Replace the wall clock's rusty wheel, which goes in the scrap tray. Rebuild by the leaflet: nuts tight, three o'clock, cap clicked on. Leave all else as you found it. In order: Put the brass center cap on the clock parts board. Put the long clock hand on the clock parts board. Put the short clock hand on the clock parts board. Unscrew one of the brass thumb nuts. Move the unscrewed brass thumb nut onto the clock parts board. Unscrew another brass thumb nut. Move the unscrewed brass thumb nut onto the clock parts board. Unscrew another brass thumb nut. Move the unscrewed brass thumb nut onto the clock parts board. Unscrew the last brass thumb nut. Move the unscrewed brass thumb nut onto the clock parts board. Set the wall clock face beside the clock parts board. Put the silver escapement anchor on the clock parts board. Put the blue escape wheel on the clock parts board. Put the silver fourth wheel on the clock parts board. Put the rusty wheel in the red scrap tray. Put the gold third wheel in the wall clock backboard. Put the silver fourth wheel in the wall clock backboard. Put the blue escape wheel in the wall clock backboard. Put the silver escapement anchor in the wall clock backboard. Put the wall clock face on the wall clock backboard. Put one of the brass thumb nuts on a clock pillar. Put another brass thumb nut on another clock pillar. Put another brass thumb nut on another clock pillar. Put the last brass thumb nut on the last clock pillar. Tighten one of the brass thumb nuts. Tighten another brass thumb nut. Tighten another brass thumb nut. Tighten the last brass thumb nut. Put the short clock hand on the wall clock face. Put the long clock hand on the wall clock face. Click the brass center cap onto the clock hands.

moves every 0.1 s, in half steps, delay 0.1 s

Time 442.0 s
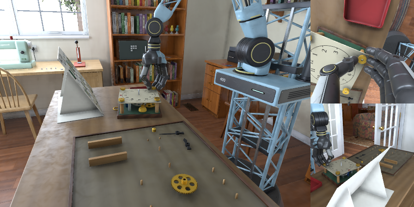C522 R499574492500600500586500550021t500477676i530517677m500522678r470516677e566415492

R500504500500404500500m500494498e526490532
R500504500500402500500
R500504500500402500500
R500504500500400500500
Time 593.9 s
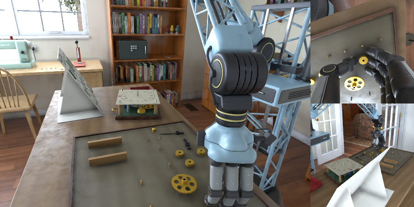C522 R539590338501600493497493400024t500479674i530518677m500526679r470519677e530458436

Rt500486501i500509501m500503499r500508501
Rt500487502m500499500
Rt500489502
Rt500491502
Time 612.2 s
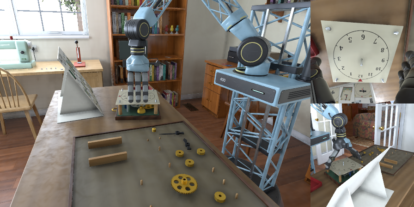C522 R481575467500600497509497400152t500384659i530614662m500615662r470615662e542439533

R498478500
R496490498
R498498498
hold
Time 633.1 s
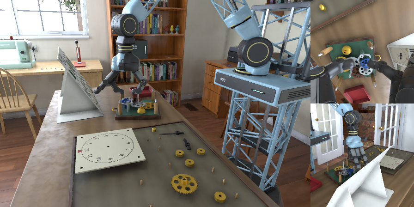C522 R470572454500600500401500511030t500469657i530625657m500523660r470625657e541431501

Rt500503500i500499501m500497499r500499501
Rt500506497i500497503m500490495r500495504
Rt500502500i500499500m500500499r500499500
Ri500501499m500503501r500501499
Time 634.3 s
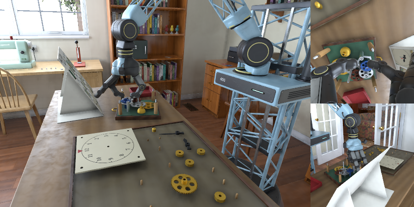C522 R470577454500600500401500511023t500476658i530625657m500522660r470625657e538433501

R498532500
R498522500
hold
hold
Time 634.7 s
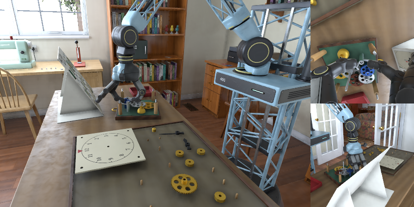C522 R470582454500600500401500511023t500476658i530625657m500522660r470625657e535435500

Rt500503500m500498500
Rt500506500m500495500
hold
Rm500495500
Rt500503500m500495500
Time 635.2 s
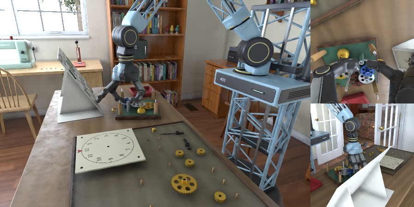C522 R470582454500600500401500511015t500480658i530625657m500519660r470625657e535435500

Rt500503500m500495500
Rt500503500m500495500
Rt500499500m500495500
Rt500500499m500499499
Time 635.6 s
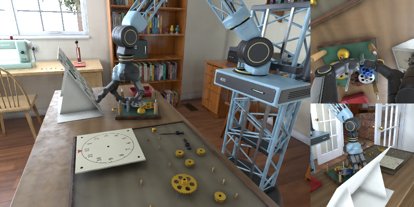C522 R470582454500600500401500511008t500482658i530625657m500514660r470625657e535435500

Rt500502498i500496503m500497497r500496503
Ri500493506m500497497r500493506
Rt500504498i500493506m500496498r500493506
Rt500503499i500492506r500492506
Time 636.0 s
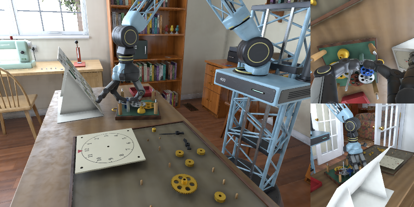C522 R470582454500600500401500511006t500482657i530621660m500512659r470621659e535435500

Ri500492506r500492506
R498502498t500503499i500492506m500495499r500492506
R498492498i500492505r500492505
R498478500i500492505m500495498r500492505
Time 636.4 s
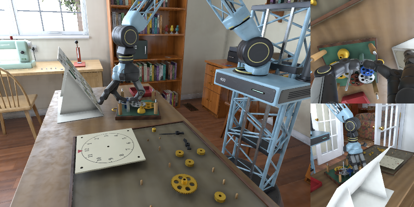C522 R470582454500600500401500511006t500483657i530612667m500512659r470612667e535435500

R496468500t500504498i500492505m500494497r500492505
R496464500i500492505r500492505
R498464498i500493504r500492504
R498464500i500496502r500495502
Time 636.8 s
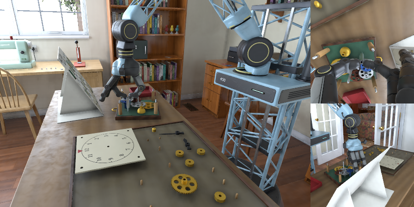C522 R470576454500600500401500511005t500483658i530603673m500512660r470603673e539432501

R498468500
R496476500i500498501r500497501e537474512
R496486498e531478512
Re528482508
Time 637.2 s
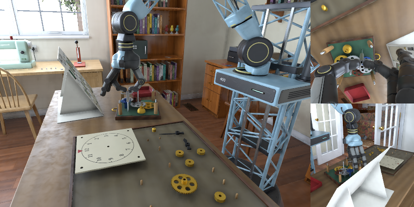C522 R470569454500600500401500511005t500483658i530599675m500512660r470597675e543429501

hold
hold
hold
R498486496
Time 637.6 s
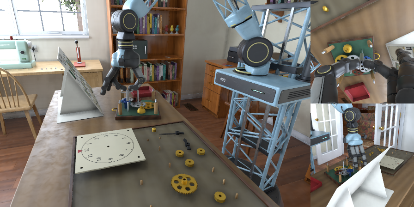C522 R470568454500600500401500511005t500483658i530597676m500512660r470595676e543429502

R499468488
R504456464500496500500
R510460436500494500500
R515476409502492498500
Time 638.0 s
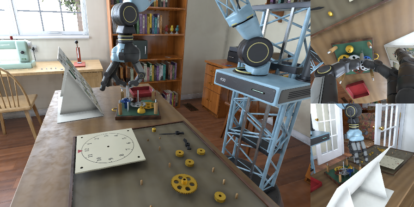C522 R471561450500600499400500509005t500483658i530597676m500512660r470595676e546427500

R518490397502490498500e514490467
R518502389500490498500e506496466
R518504391500490500500e506496464
R518502389500490500500
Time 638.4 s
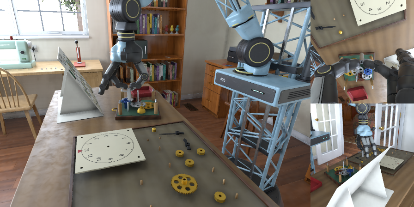C522 R475559429500600500400500503005t500483658i530597676m500512660r470595676e544428493

R518504389498490500500
R516504391498490500500
R520504391498490500500
R518502389500488500500e502504456
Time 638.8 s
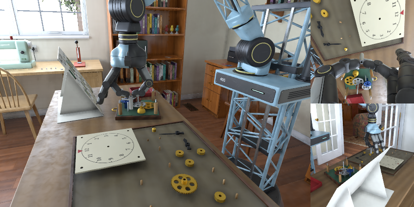C522 R479559407500600500400500496005t500483658i530597676m500512660r470595676e540431482

R518502389500490500500e500506456
R518502391500490500500e501508454
R520502389498490500500
R520502389498488500500
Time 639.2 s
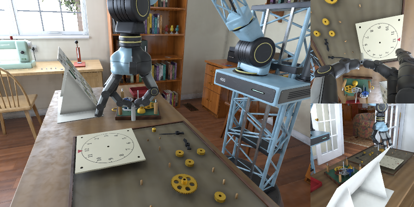C522 R484559385500600501401500489005t500483658i530597676m500512660r470595676e536437470

R518504389498490500500
R518508391500490500500
R518514393500490500500e501522444
R516534401500490500500e497528446
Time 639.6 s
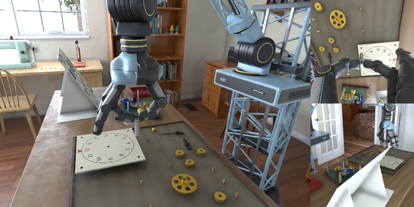C522 R488559364501600501402501481005t500483658i530597676m500512660r470595676e533444457

R513558415498492500500e495530448
R509580440e494526460
R504588466498498502500e495520474
R499576488e499510490
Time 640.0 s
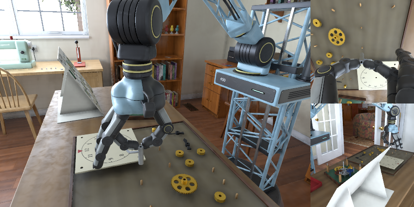C522 R491571348501600501403501477005t500483658i530597676m500512660r470595676e529454444

R498556498
R498528500
hold
hold
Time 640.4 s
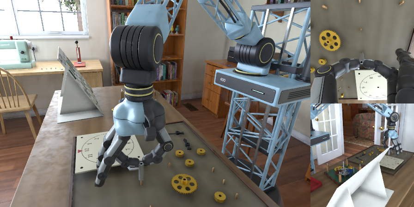C522 R491580348500600500403500477005t500483658i530597676m500512660r470595676e527460440

hold
R498508500
R498514500
R498518500
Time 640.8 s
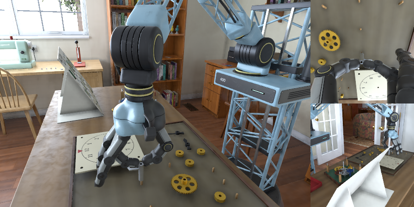C522 R491581348500600500403500477005t500483658i530597676m500512660r470595676e527460441

R498514500
R498510500
hold
hold
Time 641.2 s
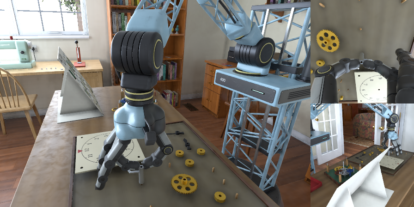C522 R491583348500600500403500477005t500483658i530597676m500512660r470595676e526460440

hold
R496510498504498500500
R496518498t500503499m500495497
R498518496504500500500t500501500m500498499
Rt500499500m500501500
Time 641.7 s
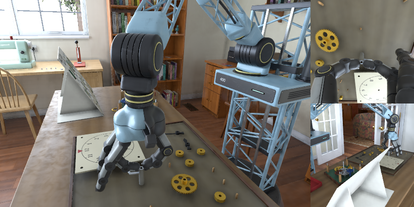C522 R491584348500600502403501476005t500483658i530597676m500512660r470595676e526462439

hold
Rt500498500m500502500
hold
Rt500496500m500504500
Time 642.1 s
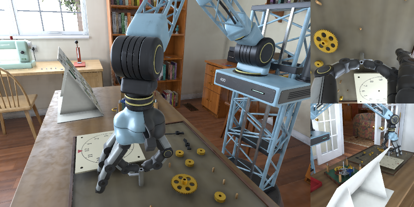C522 R491585348500600502403501476007t500482658i530597676m500513660r470595676e526462438

Rt500493500i500509495m500508500r500510495
Rt500494500i500516490m500508500r500519489
Rt500497500i500516490r500520488
Rt500499500i500516489r500518488
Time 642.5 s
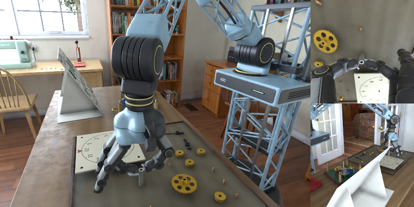C522 R491585348500600502403501476019t500477658i530604672m500519660r470604672e526462438

Ri500513490r500512492
Ri500510492r500508494
Rr500504496
hold
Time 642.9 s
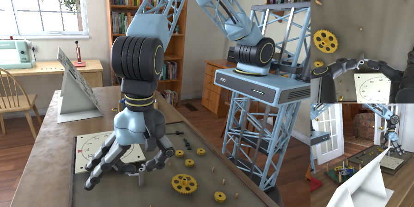C522 R491585348500600502403501476023t500476658i530621660m500522660r470623659e526462438

Rr500502498
Ri500501499r500505496
Rr500505496
R496494500
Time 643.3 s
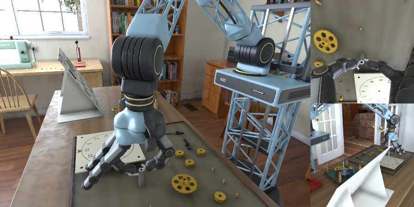C522 R491585348500600502403501476023t500476658i530624658m500522660r470622660e526462438

R496476500
R496450502500502500500
R498426506500506500500e530438534
R493418526500516500500e535428546
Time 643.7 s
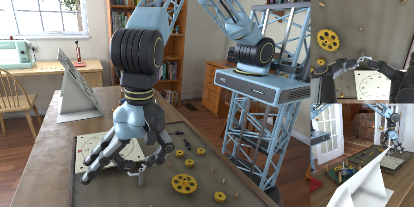C522 R491580348500600502403500477023t500476658i530624657m500522660r470624658e528459439

R485424553500534500500e543418559
R480444579500550500500e546416565
R479470595500562500500e546420567
R476492605500568500500e546428565
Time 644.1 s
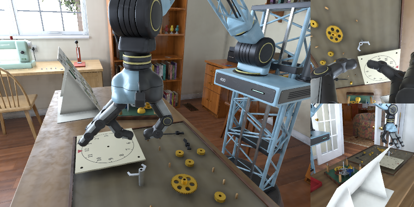C522 R489564357499600502400499498023t500476658i530624657m500522660r470624658e533448448

R474502609500570500500e547432563
R476502609500570500500e547436559
R474502609500570500500e549440555
R476502607500570500500e549446551
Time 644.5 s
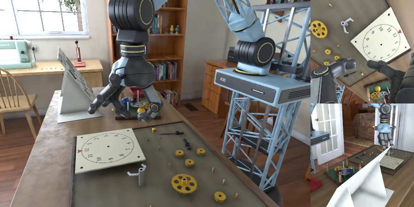C522 R485563379500600501411499545023t500476658i530624657m500522660r470624658e538438458

R474502607500568500500e549450547
R476502607502568500500e550452545
R476504607502568500500e548456543
R476504607500570500500
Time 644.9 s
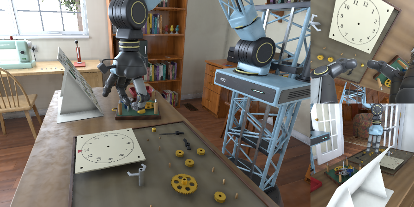C522 R480563401500600501442499582023t500476658i530624657m500522660r470624658e544431466

R474502609500570500500
R474502609500570500500
R474502607502568500500
R476504607502568500500
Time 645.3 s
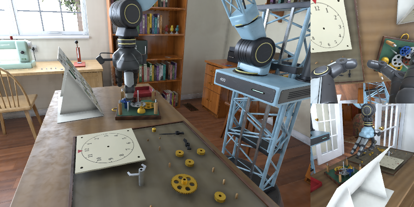C522 R476563423500600500488500599023t500476658i530624657m500522660r470624658e548427473

R476502607500568500500e536472536
R474502609500570500500e534474538
R474504609500570500500e530478534
R476514599502564500500e524484527
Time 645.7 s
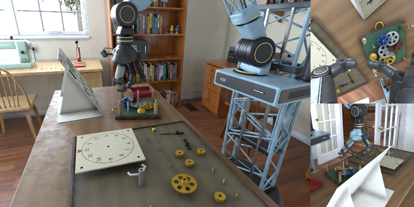C522 R471563445500600499536501593023t500476658i530624657m500522660r470624658e551424478

R481528587502556500500
R484542563502540500500
R490548531
R496538506500504500500
